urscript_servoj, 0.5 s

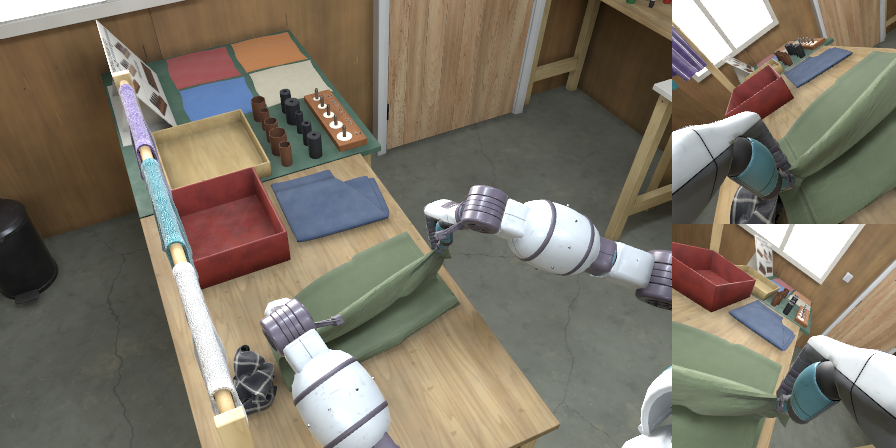R joints 58 14 -42 98 4 -93 52, 774 -18 139, 4 -1 -100, 98 -22 4, 0, tips 20 47 153, 26 63 155, 6 61 155. L joints 44 26 2 89 34 -76 -14, 782 409 83, 0 0 -100, -98 21 0, 0, tips 24 -45 154, 26 -65 155, 7 -59 153. Torso joints 495. Base. Camera 65 724 1221, 60 -38 -71, -57 -82 -4
servoj([1.0111, 0.2483, -0.7319, 1.7188, 0.0614, -1.6198, 0.9149]) # right
rq_move(255) # right
set_thumb([0.020, 0.047, 0.153]) # right
set_index([0.026, 0.063, 0.155]) # right
set_middle([0.006, 0.061, 0.155]) # right
servoj([0.7599, 0.4467, 0.0378, 1.5460, 0.5907, -1.3285, -0.2459]) # left
rq_move(255) # left
set_thumb([0.024, -0.045, 0.154]) # left
set_index([0.026, -0.065, 0.155]) # left
set_middle([0.007, -0.059, 0.153]) # left
set_torso([0.495])
set_base([0.000, 0.000, 0.0000])

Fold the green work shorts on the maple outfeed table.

servoj([1.0110, 0.2520, -0.7386, 1.7018, 0.0648, -1.5987, 0.9172]) # right
set_thumb([0.024, 0.072, 0.143]) # right
set_index([0.029, 0.046, 0.147]) # right
set_middle([0.007, 0.052, 0.150]) # right
servoj([0.7641, 0.4442, 0.0351, 1.5374, 0.5886, -1.3238, -0.2479]) # left
set_thumb([0.024, -0.072, 0.143]) # left
set_index([0.029, -0.043, 0.147]) # left
set_middle([0.007, -0.054, 0.150]) # left
